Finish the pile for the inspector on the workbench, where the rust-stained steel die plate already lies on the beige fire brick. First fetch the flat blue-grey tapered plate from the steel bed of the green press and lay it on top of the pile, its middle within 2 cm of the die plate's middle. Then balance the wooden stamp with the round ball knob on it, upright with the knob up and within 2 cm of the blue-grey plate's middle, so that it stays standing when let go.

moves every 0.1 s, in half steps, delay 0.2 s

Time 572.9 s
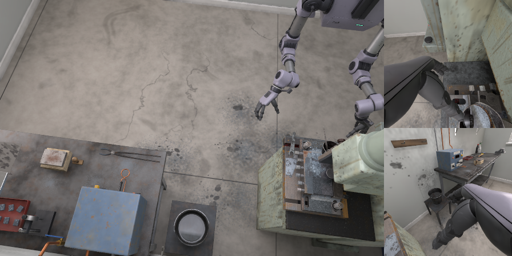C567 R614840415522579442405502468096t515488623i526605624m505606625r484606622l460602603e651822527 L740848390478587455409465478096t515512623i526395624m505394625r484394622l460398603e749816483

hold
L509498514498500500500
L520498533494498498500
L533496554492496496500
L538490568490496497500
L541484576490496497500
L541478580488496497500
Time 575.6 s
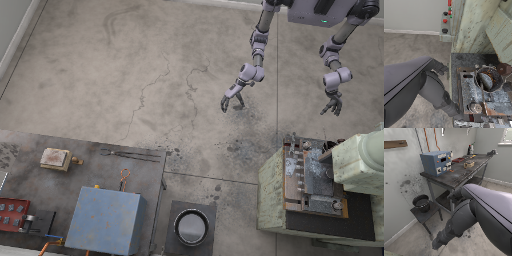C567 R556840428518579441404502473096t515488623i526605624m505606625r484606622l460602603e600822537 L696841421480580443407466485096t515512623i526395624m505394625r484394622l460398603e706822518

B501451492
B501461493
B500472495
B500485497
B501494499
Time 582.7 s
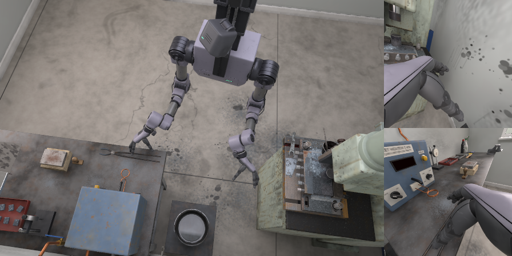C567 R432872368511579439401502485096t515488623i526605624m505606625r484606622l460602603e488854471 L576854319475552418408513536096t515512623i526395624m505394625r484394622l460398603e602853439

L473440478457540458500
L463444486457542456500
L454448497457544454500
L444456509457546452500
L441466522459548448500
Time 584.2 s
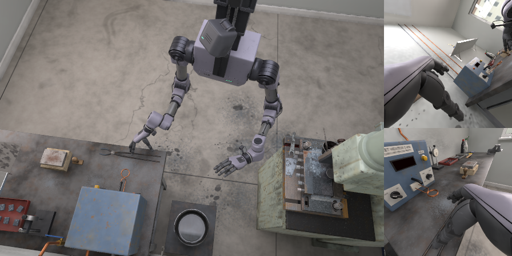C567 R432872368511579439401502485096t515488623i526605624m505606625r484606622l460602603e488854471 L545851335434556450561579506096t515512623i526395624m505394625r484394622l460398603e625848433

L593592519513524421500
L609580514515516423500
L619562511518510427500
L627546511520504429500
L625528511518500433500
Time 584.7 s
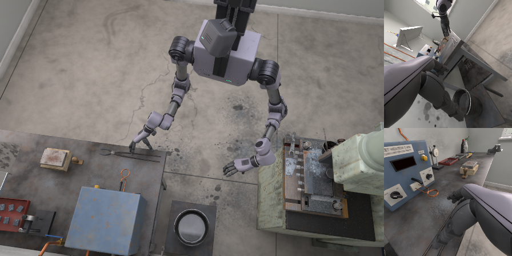C567 R432872368511579439401502485096t515488623i526605624m505606625r484606622l460602603e488854471 L574878341484594470599513491096t515512623i526395624m505394625r484394622l460398603e632844426

L623514511518496437500
L615502513517492443500
L607492514515490449500
L591486515513488455500
L577482513512488461500
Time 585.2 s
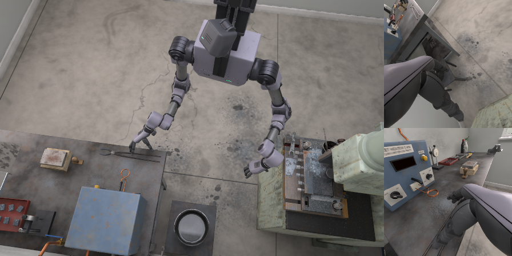C567 R432872367511579439401502485096t515488623i526605624m505606625r484606622l460602603e488854471 L608881345537592485592462493096t515512623i526395624m505394625r484394622l460398603e636841422

L563480510510490467500
L551480509506492474500
L537484508505492480500
L522490507503494486500
L510494503
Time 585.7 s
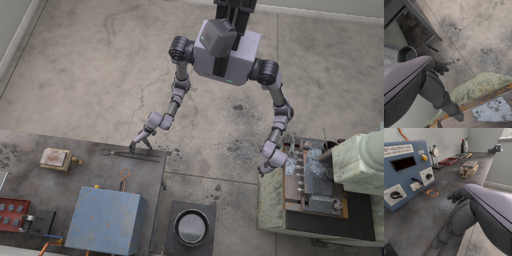C567 R432872367511579439401502485096t515488623i526605624m505606625r484606622l460602603e488854471 L625876348562579496578438497096t515512623i526395624m505394625r484394622l460398603e637840420

L504498502502500498500
hold
hold
hold
L520512497t500498501i500502501m500503500r500503500l500502501
L542526496t500494501i499506501m500506500r501506500l501504502
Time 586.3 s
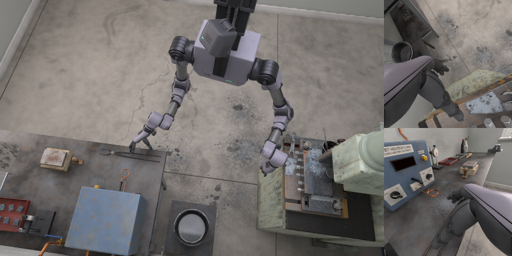C567 R432872367511579439401502485096t515488623i526605624m505606625r484606622l460602603e488854471 L626875349564577498576436497096t515512623i526395624m505394625r484394622l460398603e637840420

L558534495t500491501i499509501m500509500r501509500l501506503
L562536494t500490501i499510500m500510500r501510500l501506503
L558532495t500494500i499510500m500511500r501510500l501506503
L550528495498500500500t500495500i500504500m500505500r500505500l501507503
L528516496t500496500i500503500m500504500r500504500l501503501
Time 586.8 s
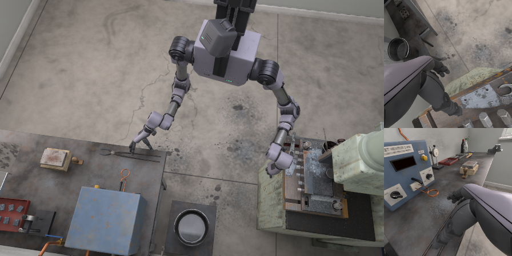C567 R432872367511579439401502485096t515488623i526605624m505606625r484606622l460602603e488854471 L637882347564576498576436497084t515503624i525405626m505403625r485403622l462404606e646835421

Lm500501500l501503501
Lt500487500i499507500m500504500
Lt500499500i500499500m500501500
L502504500t500497500i500501500m500501500
L508520492500500496500t500504500i500497500m500497500r500498500l499496499
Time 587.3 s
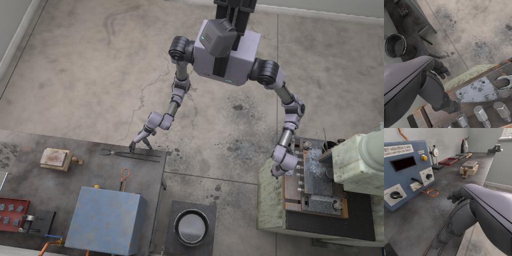C567 R432872367511579439401502485096t515488623i526605624m505606625r484606622l460602603e488854471 L643885346564577497577436497068t515495625i524412626m505410625r485410622l463412610e650831421

L513540483499498490500t500509500i501493500m500493500r499493500l499493498
L517554477499498486500t500513500i501489500m500490500r499490500l498491496
L519558477501500484500m500492500l498493497
L521554481501502486500
L519544485499502490500i500499500
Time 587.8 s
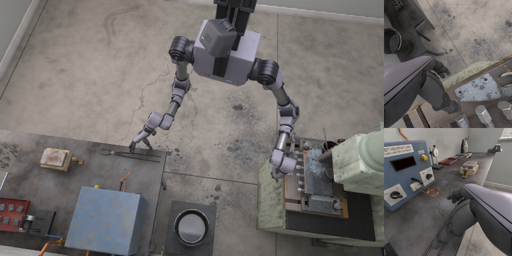C567 R432872367511579439401502485096t515488623i526605624m505606625r484606622l460602603e488854471 L647894343570572498572430498085t515503625i525403626m505403625r485402622l462407608e638839418

L519536491
L518530495
L518526497500500498500
L518522497
L510512499
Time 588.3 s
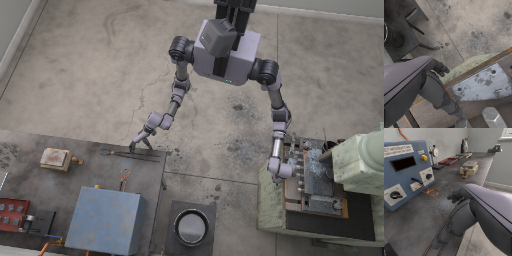C567 R432872367511579439401502485096t515488623i526605624m505606625r484606622l460602603e488854471 L652904340574567498567426498090t515506625i525400626m505401625r484400622l461402605e633842415

L504504500
hold
L500500500
hold
L500504500
L500508500
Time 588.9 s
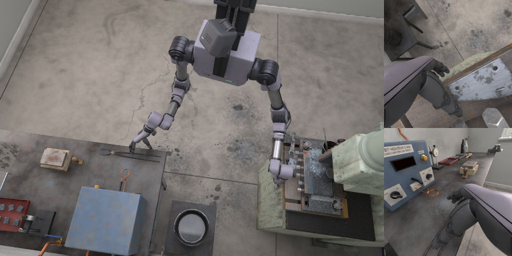C567 R432872367511579439401502485096t515488623i526605624m505606625r484606622l460602603e488854471 L654907340574567498567426498090t515506625i525400626m505401625r484400622l461402605e633842415

L498510500
L500510500
L500510500
L500508500
L500508500
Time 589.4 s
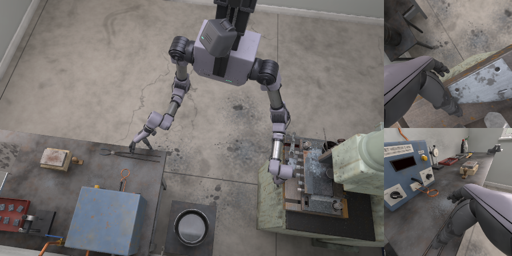C567 R432872368511579439401502485096t515488623i526605624m505606625r484606622l460602603e488854471 L654909340574567498567426498090t515506625i525400626m505401625r484400622l461402605e631842415

L500510500
L500512502
L500498502
Lt500494501
Lt500494501
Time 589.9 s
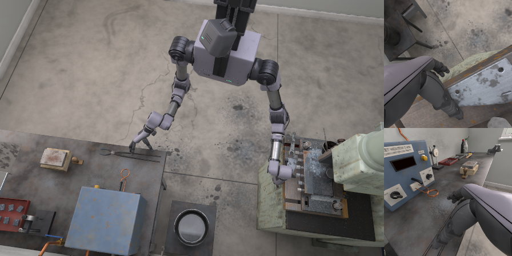C567 R432872367511579439401502485096t515488623i526605624m505606625r484606622l460602603e488854471 L654911340575567498566425498095t515511623i525400626m505401625r484400622l461402605e630842414

L500500500
Lt500496501
hold
L494502502t500496501
L486502507t500495501
L479502509
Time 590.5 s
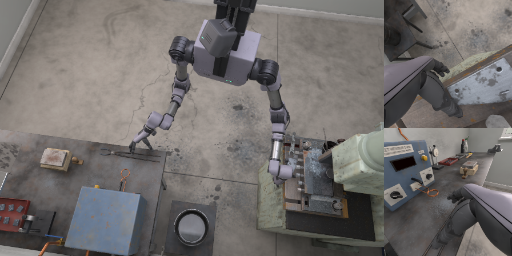C567 R432872367511579439401502485096t515488623i526605624m505606625r484606622l460602603e488854471 L654910340574567498567426498091t515507624i525400626m505401625r484400622l461402605e631842415

L473502512
L471502512
L473502512
L473502512
L473502512t502495501
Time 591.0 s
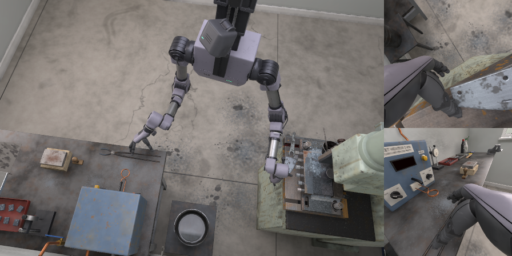C567 R432872367511579439401502485096t515488623i526605624m505606625r484606622l460602603e488854471 L649910342574567498567426498091t514507624i525400626m505401625r484400622l461402605e629844417

L481502509
Lt502494502
L496502502
hold
hold
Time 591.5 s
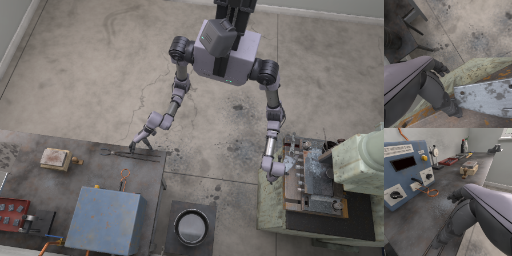C567 R432872367511579439401502485096t515488623i526605624m505606625r484606622l460602603e488854471 L645910344574567498567426498091t515507624i525400626m505401625r484400622l461402605e626846419

hold
L498498502499502488500t501499500i500503500m500502500r500502500l500502501
L496494504499502476500t501493502i500503501r501506500l501505502
L496490506498502470500
L498486508498502466500t500493501i500503500m500502500
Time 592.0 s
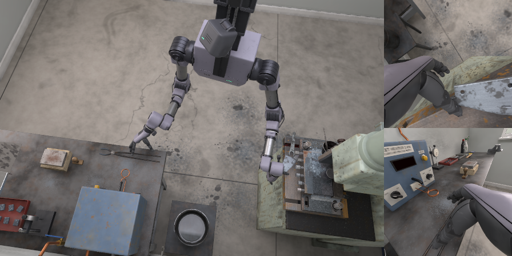C567 R432872368511579439401502485096t515488623i526605624m505606625r484606622l460602603e488854471 L644909344580560497560420497087t515504625i525403626m505402625r485403622l462404606e623847420

L501488510498504464500t500494500i500503500m500502500
L501490512498504464500t500495500i500503500m500502500r500501500
L503492514498502466500t499507498i500498499m500502500r500503500l501505502
L503492516498502464500t499505498i500501499m500505500r500505500l501507502
L503492514498504464500t499501498i500504499m500508500r500505500l502507501
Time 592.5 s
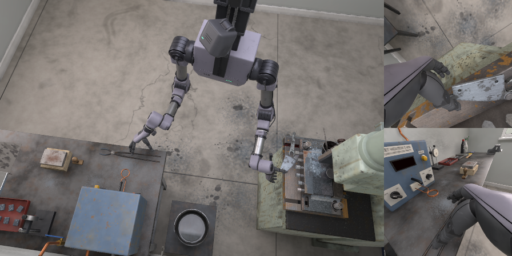C567 R432872367511579439401502485096t515488623i526605624m505606625r484606622l460602603e488854471 L645905347594533494533406498077t516497626i525406626m505405625r485407622l462408608e612851423

L503492514498504464500t500493499i499508500m500510500r500505500l501506500
L503494514498504468500t500491500i499510500m500510500r500505500l501504500
L503494512498502470500t500494500i500505500m500505500r500505500
L502496508499502482500t500495500i500505500m500504500r500505500
Lt500495500i500503500
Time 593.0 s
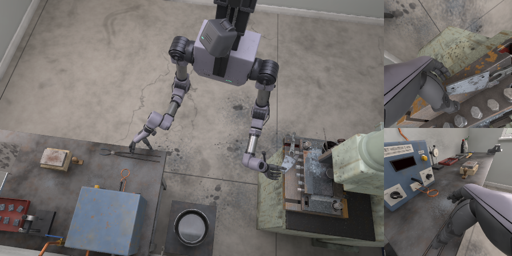C567 R432872368511579439401502485096t515488623i526605624m505606625r484606622l460602603e488854471 L646902351600503491503400500061t515493624i524416625m505417625r486415622l465418609e605853426

hold
Lt501487499i499507499m500504499r501506500l501505500
Lt500498500i500503500m500503500r500503500l501503500
Lt500497500i500504500m500505500r500505500l501504500
Lt499498500i500504500m500504500r500505500l501504500
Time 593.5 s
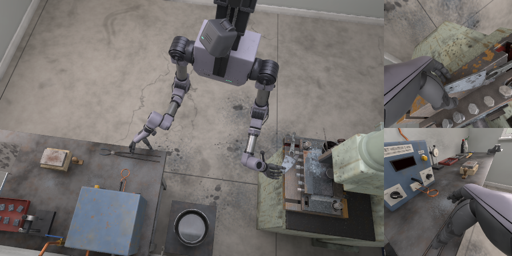C567 R432872367511579439401502485096t515488623i526605624m505606625r484606622l460602603e488854471 L647901351600501490501400500045t516482624i523422625m505422625r486422622l465422609e605853426

Lt500496500m500505500l501504500
Lt500496500i500505500m500505500r500505500l501504500
Lt500496500i500504500m500505500r500505500l501504500
Li500504500m500505500r500505500l501504500
Lt500496500i500504500m500505500r500505500l501505500
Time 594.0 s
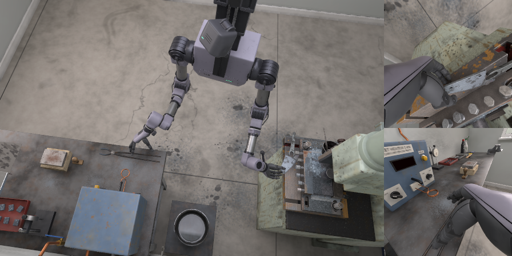C567 R432872367511579439401502485096t515488623i526605624m505606625r484606622l460602603e488854471 L647901351600501490501400500036t515479624i523428625m505429625r487429622l467427609e605853426

Li500504500m500505500r500505500l501505500
Lt500496500i500504500m500505500r500505500l501505500
Lt500496500i500504500m500505500r500505500l501505500
Lt500496500i500504500m500505500r500505500l501505500
Lt500496500i500504500m500505500r500505500l501505500
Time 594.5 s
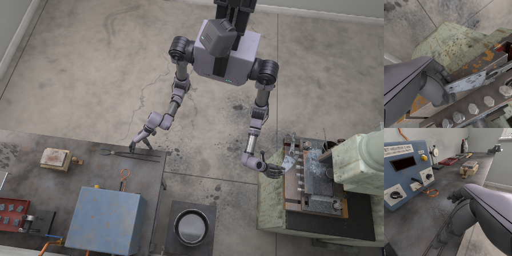C567 R432872367511579439401502485096t515488623i526605624m505606625r484606622l460602603e488854471 L647901351600501490501400500023t515474624i522434625m505437625r488437622l468435610e605853426

Lt500496500i500504500m500505500r500505500l501506500
Lt500496500i500504500m500505500r500505500l501506500
Lt500496500i500504500m500505500r500505500l501506500
Lt500496500i500504500m500505500r500506500l501506500
Lt500496500i500504500m500500499r500501500
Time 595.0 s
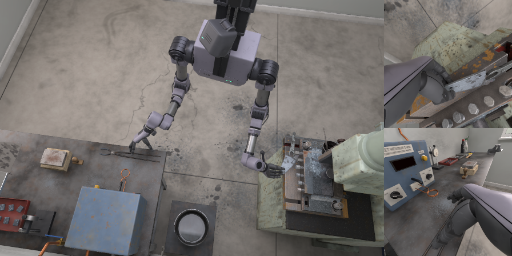C567 R432872367511579439401502485096t515488623i526605624m505606625r484606622l460602603e488854471 L647901351600501490501400500011t515468624i522440625m505444626r488444622l470444610e605853426

L500500500500500498500t500495500i500504500m500499499
Lt500495500i500505500
Lt500495500i500505500
Lt500494498i500503499m500501500r500502499
Lt502481492i499510495m500505498r500504498
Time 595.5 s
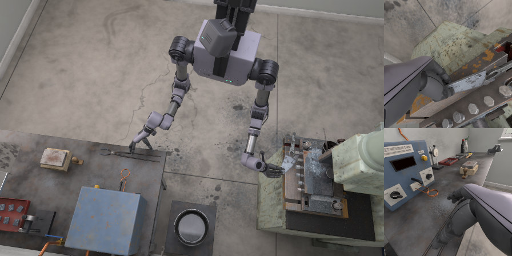C567 R432872367511579439401502485096t515488623i526605624m505606625r484606622l460602603e488854471 L646901351600500490500400500004t515463625i521445626m505444625r489445622l471448610e605853426

Lt504470485i499516492m500508496r500505498
Lt505468483i499518491m500508496r500505498
L500500500t505468484m500509496l500501500
hold
hold
Lm500508496
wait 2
L498498500504500498500
L498494500512500493500
L498490498517500489500
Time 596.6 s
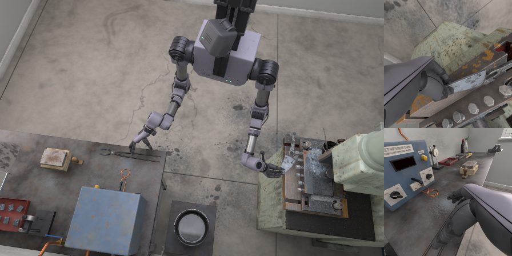C567 R432872367511579439401502485096t515488623i526605624m505606625r484606622l460602603e488854471 L647901351600500490500400500000t515461624i521446625m505445625r489445622l471449610e605853426

L498488498521500485500
L496486498525500482500t504470484i498521490
L492486500527500482500
L478486499521500487500
L462484500512500491500
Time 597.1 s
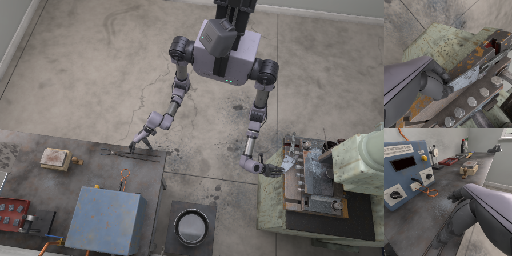C567 R432872368511579439401502485096t515488623i526605624m505606625r484606622l460602603e488854471 L646899351599490489488402481000t517460624i521443626m505446624r489449620l471449610e600852420

L448482501
L440476504502504498500
L442460505502516498500
L448444503502526498500t501470484i498523489m500505498r500501500
L455442477500534498500
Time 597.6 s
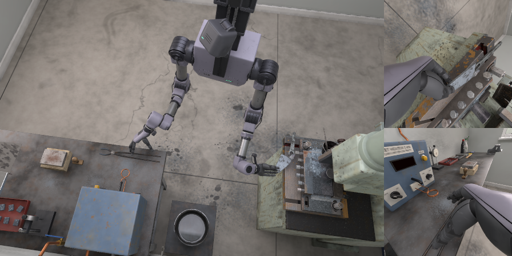C567 R432872367511579439401502485096t515488623i526605624m505606625r484606622l460602603e488854471 L633893351598487486483405475000t518460624i521443626m505447624r489450620l471449610e592853423

L459450442500536496500
L459456418500538496500
L461458410500540498500
L463462412500540498500
L463462412502540496500t500470484r500501500
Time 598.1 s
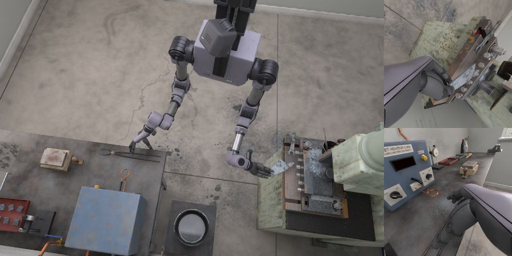C567 R432872367511579439401502485096t515488623i526605624m505606625r484606622l460602603e488854471 L621880338589486456476405482000t517460624i521443626m505447624r489451620l471449610e587853426

L463462412502538498500
L463462410500538498500
L463462410500538498500
L464462408500540498500
L464462408500540498500
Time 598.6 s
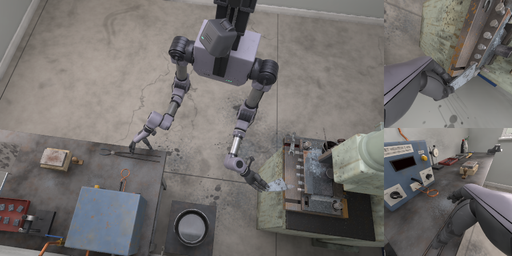C567 R432872368511579439401502485096t515488623i526605624m505606625r484606622l460602603e488854471 L610871314568486428470405491000t517460624i521443626m505447624r489452620l471449610e584851419

L464462408500540498500
L464460408500540498500
L467460410500538500500t499470484i498524489r500501500
L467462410500538500500
L469464414498536498500
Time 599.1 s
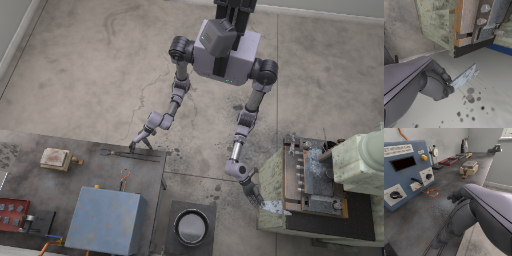C567 R432872368511579439401502485096t515488623i526605624m505606625r484606622l460602603e488854471 L599861290539485409469405502000t517460624i521443626m505447624r489452620l471449610e583848407

L472468426498532498500
L476474439500526500500
L488484465500516500500
L497494486
Lm500505498r500502499
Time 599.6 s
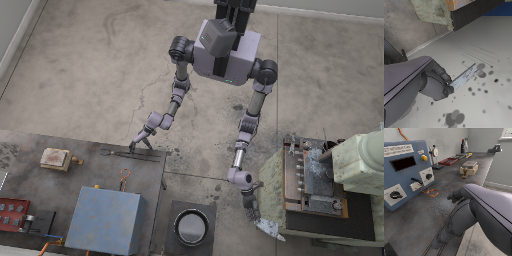C567 R432872368511579439401502485096t515488623i526605624m505606625r484606622l460602603e488854471 L590853270513485402471405510000t516460624i521443626m505447624r489452620l471449610e584843397

hold
hold
B498497498
L500498500498500498500 B493490494
B488483490
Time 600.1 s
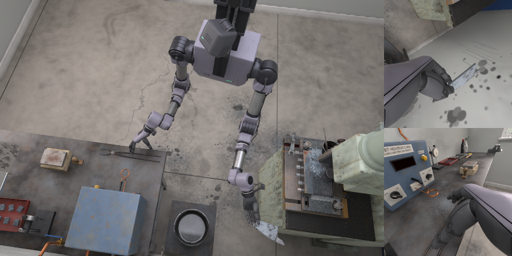C567 R432872368511579439401502485096t515488623i526605624m505606625r484606622l460602603e488854472 L590853270512485402471405511000t516460624i521443626m505447624r489452620l471449610e584843397

Lt498470484 B482476485
B478470481
B473464477
B469458474
B465454472
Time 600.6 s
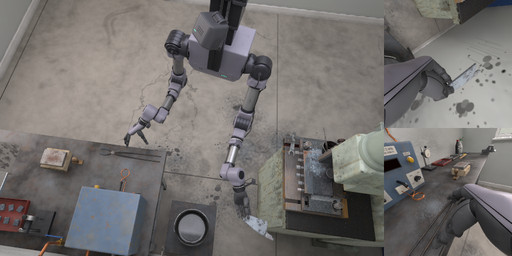C567 R419872385508579439401502490096t515488623i526605624m505606625r484606622l460602603e479854488 L572852279507485401471405513000t516460624i521443626m505447624r489452620l471449610e570843408

B462450469
B459446466
B458444465
B457443464
B456443464
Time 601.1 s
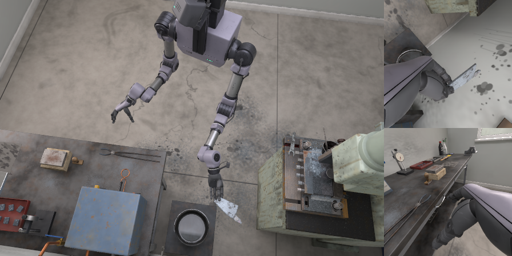C567 R392872426501579438400502501096t515488623i526605624m505606625r484606622l460602603e463854523 L532853304496485401473405516000t516460624i521443626m505447624r489452620l471449610e545843433

B456443464
B456443464
Lt499470485m500504499 B459446466
B461448468
B464452470
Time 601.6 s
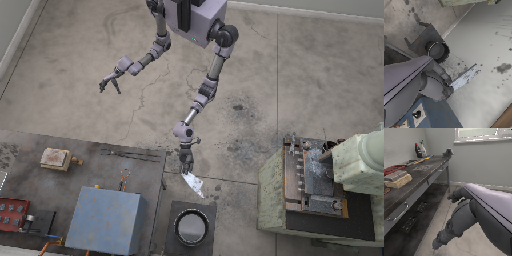C567 R368872479493579439401502514096t515488623i526605624m505606625r484606622l460602603e451854565 L490853339483485403475405519000t515460624i521443626m505447624r489452620l471449610e520843465

L502498498 B467456472
B470460475
B475467479
B480473483
B485479487
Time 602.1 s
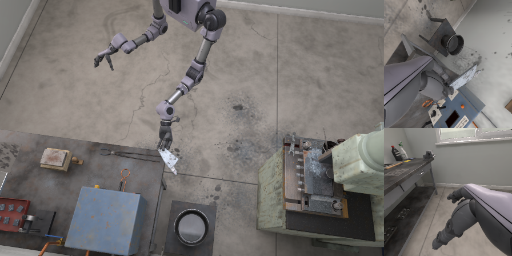C567 R353872522486579440403502525096t515488623i526605624m505606625r484606622l460602603e446854597 L461853370473485405477405521001t515461624i521443626m505447625r489452620l471449610e504843490

B490485491
B495493495
B501498496
B511499492
B523498484
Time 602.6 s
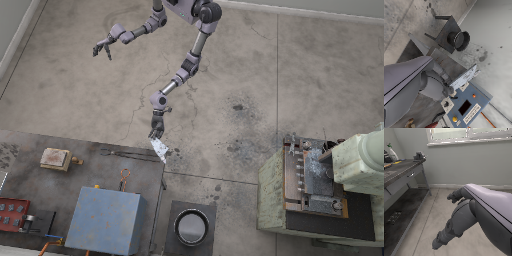C567 R349872537484579440404502528096t515488623i526605624m505606625r484606622l460602603e444854606 L451853381469485406478405522001t515461624i521443626m505447625r489452620l471449610e500843498

B534496475
B543494467
B552493460
B559492455
B564491452
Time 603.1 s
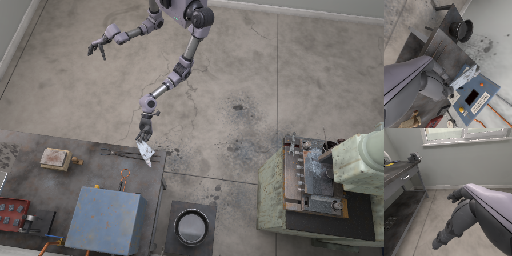C567 R335872538479579442407502536096t515488623i526605624m505606625r484606622l460602603e433854598 L424853374461485409480405524001t515461624i521444626m505447625r489452620l471449610e478843485

B567490449
B567490449
B567490449
B563491453
B557492457
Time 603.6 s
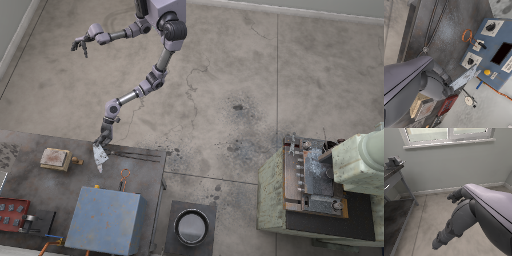C567 R303872546469579447415502552096t515488623i526605624m505606625r484606622l460602603e410854587 L360853369446485418485405527001t515461624i521443626m505447625r489452620l471449610e433843468

B551493461
B542495467
L504500500498500498500 B533496474
B523498483
B511499492
